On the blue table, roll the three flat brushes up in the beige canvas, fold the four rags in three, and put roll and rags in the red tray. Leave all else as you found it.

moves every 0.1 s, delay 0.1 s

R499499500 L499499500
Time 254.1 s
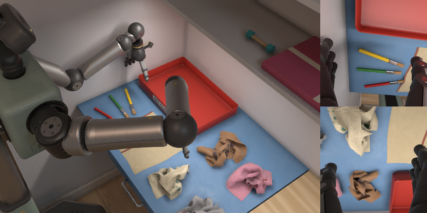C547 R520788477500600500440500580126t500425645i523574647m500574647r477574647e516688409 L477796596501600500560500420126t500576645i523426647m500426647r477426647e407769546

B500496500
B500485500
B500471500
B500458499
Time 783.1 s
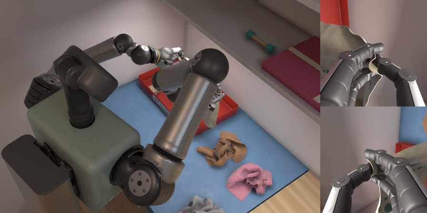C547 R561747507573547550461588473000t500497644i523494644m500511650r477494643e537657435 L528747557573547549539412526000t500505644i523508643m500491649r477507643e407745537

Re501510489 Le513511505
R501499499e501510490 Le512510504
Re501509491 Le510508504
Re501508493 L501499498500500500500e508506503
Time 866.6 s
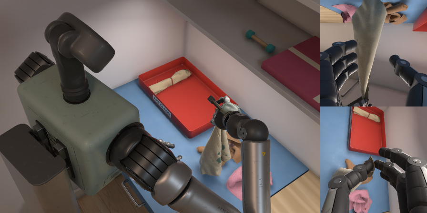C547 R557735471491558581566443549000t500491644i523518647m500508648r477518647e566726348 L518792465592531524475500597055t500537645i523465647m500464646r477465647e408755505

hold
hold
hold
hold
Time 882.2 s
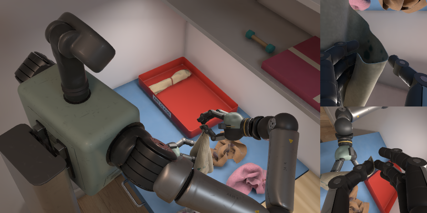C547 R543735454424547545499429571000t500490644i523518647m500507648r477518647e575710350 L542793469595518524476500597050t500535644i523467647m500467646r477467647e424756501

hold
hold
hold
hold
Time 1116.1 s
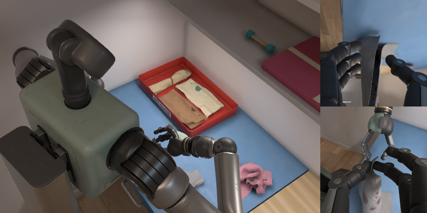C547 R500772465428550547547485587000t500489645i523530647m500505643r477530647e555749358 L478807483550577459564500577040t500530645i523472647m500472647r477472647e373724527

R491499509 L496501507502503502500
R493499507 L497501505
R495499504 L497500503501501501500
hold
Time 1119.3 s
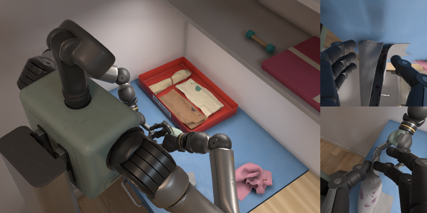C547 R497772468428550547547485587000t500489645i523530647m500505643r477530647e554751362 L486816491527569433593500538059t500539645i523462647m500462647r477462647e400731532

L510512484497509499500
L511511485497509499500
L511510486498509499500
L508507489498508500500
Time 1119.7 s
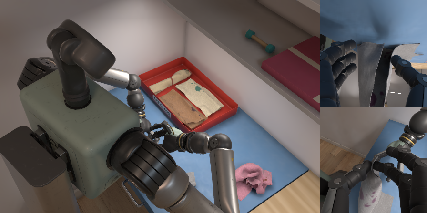C547 R497772468428550547547485587000t500489645i523530647m500505643r477530647e554751362 L491821485519566427597500524059t500539645i523462647m500462647r477462647e413735530

L504505492498507500500
L497503494
L491501493
L485501492
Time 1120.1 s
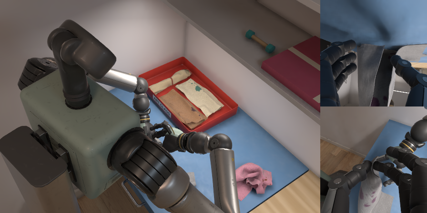C547 R497772468428550547547485587000t500489645i523530647m500505643r477530647e554751362 L491823482514564425598500518059t500539645i523462647m500462647r477462647e417736530

L483501490
L485500491
L488499493
L493499496
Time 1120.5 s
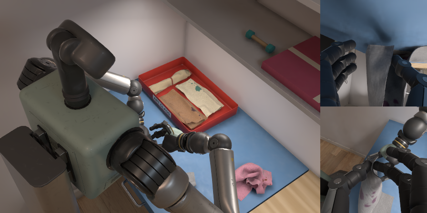C547 R497772468428550547547485587000t500489645i523530647m500505643r477530647e554751362 L484823479514565425598500518059t500539645i523462647m500462647r477462647e411736529

hold
L500499499500501500500
hold
hold
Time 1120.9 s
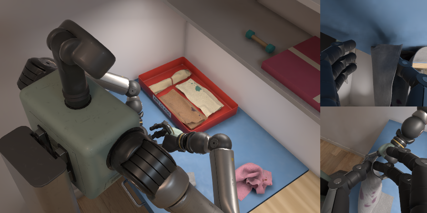C547 R497772468428550547547485587000t500489645i523530647m500505643r477530647e554751362 L484823478513564425598500518059t500539645i523462647m500462647r477462647e411736530

hold
L500500500t500498500i500502500m500502500r500502500
L502500500t500495500i500506500m500506500r500506500
Lt500491500i500509500m500509500r500509500
L502499500t500489500i500511500m500511500r500511500
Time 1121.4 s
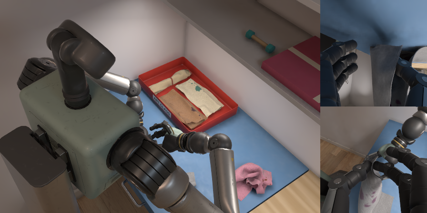C547 R497772468428550547547485587000t500489645i523530647m500505643r477530647e554751362 L485823478513564425598500518051t500535645i523467647m500467647r477467647e412736529

L502499500t500488500i500511500m500511500r500511500
L502500500t500489500i500512500m500512500r500512500
L501500500t500489500i500512500m500512500r500512500
L502500500t500489500i500506500m500506500r500505500
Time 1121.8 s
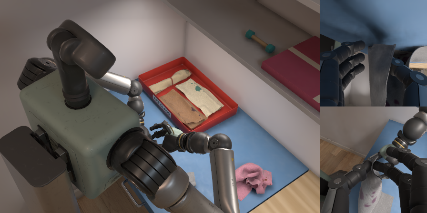C547 R497772468428550547547485587000t500489645i523530647m500505643r477530647e554751362 L486823479513564425598500518024t500523645i523481647m500481647r477481647e413736529

L502499500t500496501i500505500m500505500r500505500
L502499500t500495500i500504500m500504500r500504500
L502500500t500498499i500503499m500503499r500503499
L501500500t500492497i500505498m500505498r500505498
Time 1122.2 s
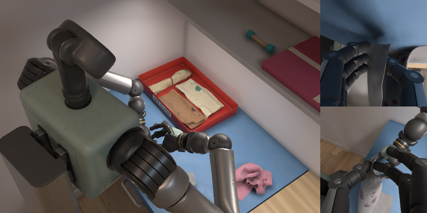C547 R497772468428550547547485587000t500489645i523530647m500505643r477530647e554751362 L487823479513564425598500518013t500516645i523486647m500486647r477486647e414736529

L501500500t500487494i500508497m500508497r500507497
L502499500t500487495r500507498
L502499500
L502500500t500496499i500502500
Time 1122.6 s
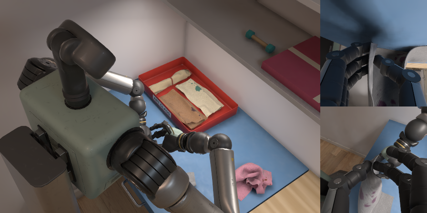C547 R497772468428550547547485587000t500489645i523530647m500505643r477530647e554751362 L488823480513564425598500518000t500507641i523493644m500490645r477493644e415736529

L501500500t500499501i500500501m500503500r500500501
L501499500t500501501i500499501m500502500r500498501
Lt500502501i500498501m500502500r500498501
Lt500503501r500498501
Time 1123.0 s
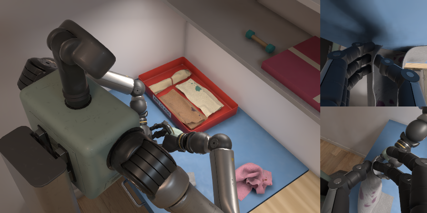C547 R497772468428550547547485587000t500489645i523530647m500505643r477530647e554751362 L489824480513564425598500518000t500508642i523493645m500490646r477492645e416736529

Lt500503502m500501500
Lt500503502i500499501
Li500499501r500499501
hold
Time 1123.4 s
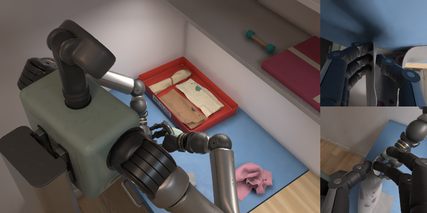C547 R497772468428550547547485587000t500489645i523530647m500505643r477530647e554751362 L489824480513564425598500518002t500511644i523491646m500491646r477491646e416736529

hold
Lt500501500
L500500500
L499500501
L499499503
L498499505
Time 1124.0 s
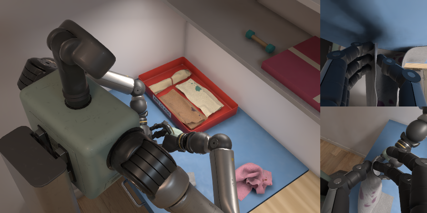C547 R497772468428550547547485587000t500489645i523530647m500505643r477530647e554751362 L489824481513564425598500518003t500512644i523491646m500491646r477490646e416736529

L498500506
L498500505500499499500
L498499505
L498499504500500500500
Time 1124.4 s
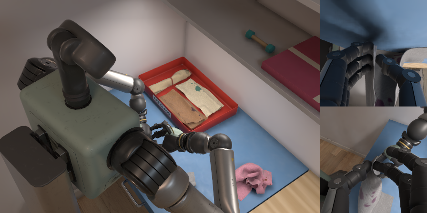C547 R497772468428550547547485587000t500489645i523530647m500505643r477530647e554751362 L488824483515564425598500519003t500512644i523491646m500491646r477490646e415736530

L499499502
hold
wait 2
Lt500496500i500496499m500508496r500496499
hold
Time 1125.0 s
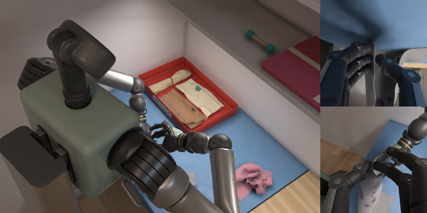C547 R497772468428550547547485587000t500489645i523530647m500505643r477530647e554751362 L488824484514564425598500518003t500512644i523491646m500491646r477490646e416735530

Li500495500m500508496r500495500
Li500494501m500508496r500494501
Li500493501r500494501
hold
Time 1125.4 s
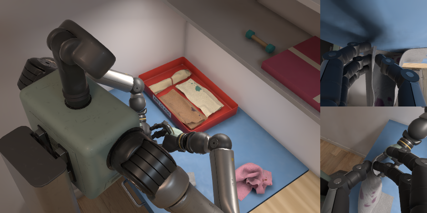C547 R497772468428550547547485587000t500489645i523530647m500505643r477530647e554751362 L488824484514564425598500518000t500511645i523485646m500493645r477484646e416735530

hold
hold
hold
R504496499501501500500 L501495501501498499500
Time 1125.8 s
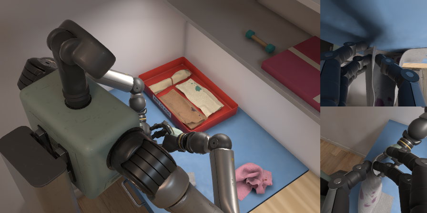C547 R497772468428550547547485587000t500489645i523530647m500505643r477530647e554751362 L488824484514564425598500518000t500511645i523481646m500493645r477481647e416735530

R508493498502502499500 L503490503502496499500
R513489498503503497500 L506483504502494499500
R517487498503503496500 L508479505503492499500
R519486498503504496500 L509478506503491498500
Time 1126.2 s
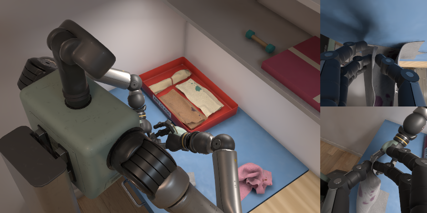C547 R503768468431551552549480585000t500489645i523530647m500505643r477530647e556749359 L491817486521567429596498527000t500511645i523481646m500493645r477481647e409733531

R518486498504504496500 L508478507503491498500
R518487498504504496500 L509478507503491498500
R518488497503503496500 L509478506504491498500m500508496
R518488497503503497500 L509479506504492497500
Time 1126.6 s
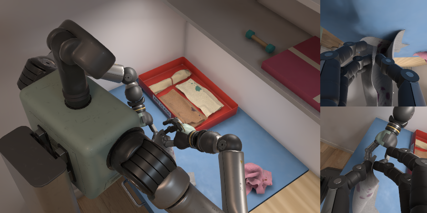C547 R511763468438552558553473580000t500489645i523530647m500505643r477530647e559745354 L495808490533570436592493539000t500511645i523481646m500493645r477481647e402730533

R519488497503503497500 L509479507505492497500
R518489497503503497500 L510479508505492497500
R517489497503503496500 L510479508505493496500
R517490496503503496500 L509479508505493496500
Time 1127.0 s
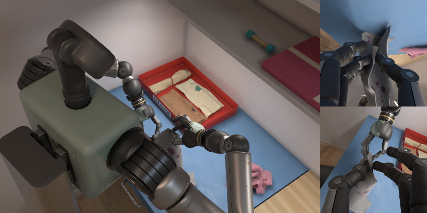C547 R520758467443552564555467577000t500489646i523530647m500505643r477530647e561740350 L500799493543572446586486549000t500511645i523481646m500493645r477481647e396727533

R517491497503503497500 L509479508505493497500
R517491497503504497500 L510479508505492497500
R517491498503504497500 L510478508505492496500
R516491498503503497500m500492496 L509479507506493496500
